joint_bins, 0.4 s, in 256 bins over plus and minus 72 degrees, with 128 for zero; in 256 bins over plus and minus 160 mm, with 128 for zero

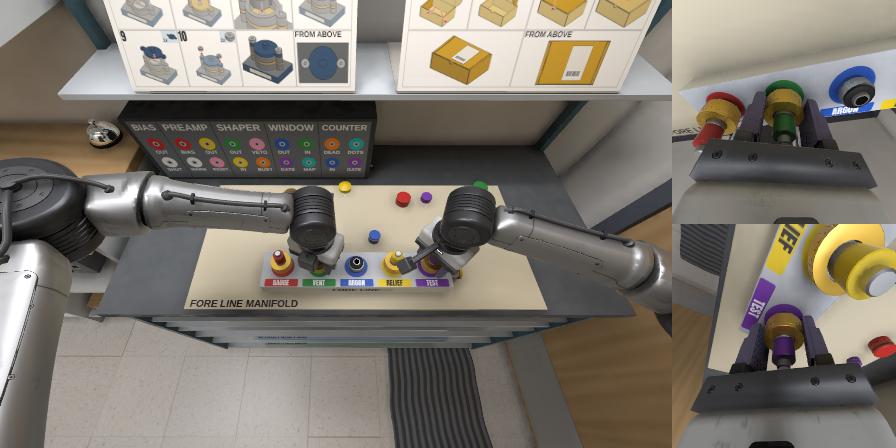R joints 75 49 -85 117 79 -89 -63, 456 -208 78, 0 0 -100, 76 65 0, 43. L joints 94 22 -108 107 89 -73 63, 456 38 78, 0 0 -100, -37 -93 0, 43. Torso joints 289. Base. Head 0 59. Camera 228 0 603, 52 0 -85, 0 -100 0

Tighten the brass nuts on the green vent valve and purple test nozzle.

124 128 133 128 127 125 212 91 128 128 128 128 128 128 43 91 129 128 128 128 128 128
